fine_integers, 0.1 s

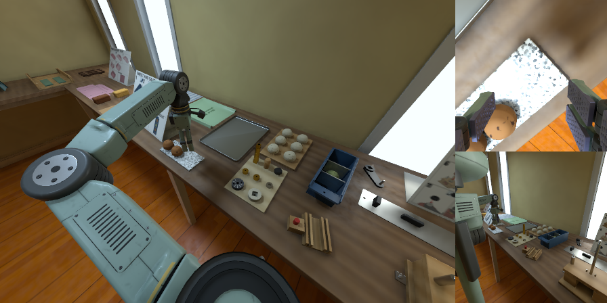R 716 251 121, -1 -1 -100, -96 -28 1, 70. Base. Camera 238 12 533, 73 10 -68, 14 -99 0
71636,25060,12052,24983,-18833,3,7019,0,0,0

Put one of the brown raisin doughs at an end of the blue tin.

73453,29969,11453,24492,-19665,-4,7019,-26,-13,-2
